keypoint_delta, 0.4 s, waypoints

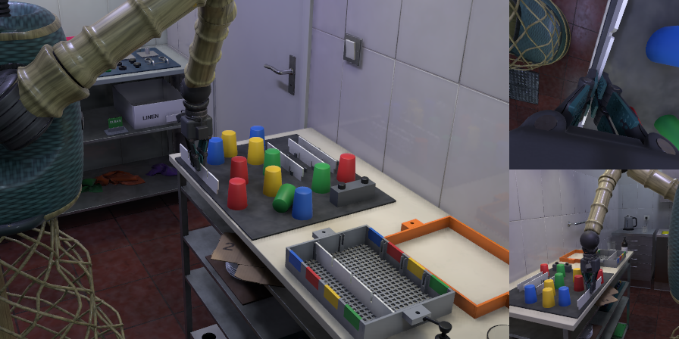R -161 781 1655, 0 100 0, 89 0 46, 3. Base. Camera 841, 0 44 90, 100 -1 0

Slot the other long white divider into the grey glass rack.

R520430480504500502496500498 B500500500
